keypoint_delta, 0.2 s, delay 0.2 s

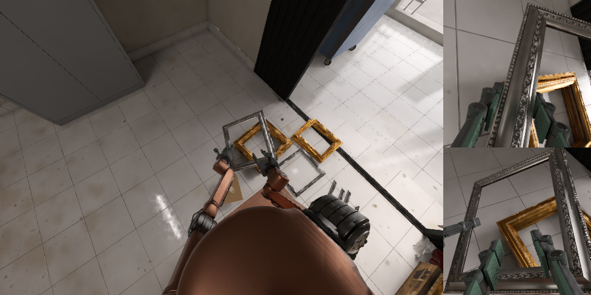R 236 867 296, -11 70 71, 91 -22 36, 44. L 64 1058 410, 25 65 72, 85 -50 15, 44. Camera 1274, 1 93 37, 100 -1 0

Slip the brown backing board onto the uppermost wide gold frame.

R519544402436483467431518484 L500500500493503499509495501
